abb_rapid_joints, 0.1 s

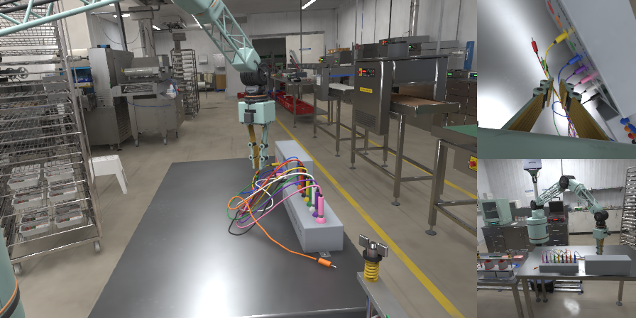R joints 43 67 67 0 46 -2, 744 -676 91, 0 0 -100, -66 -75 0, 18. Torso joints 341. Base. Camera -520 -577 473, 96 -1 -27, -3 -100 -6
MoveAbsJ [43.3,66.8,67.2,-0.2,46.2,-2.0], vmax, fine, tool0;
g_MoveTo 18.5;
Set_torso [341.3];
Set_base [0.0,0.0,0.0];

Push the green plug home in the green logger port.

MoveAbsJ [42.4,67.2,66.5,0.1,46.5,-10.8], vmax, fine, tool0;
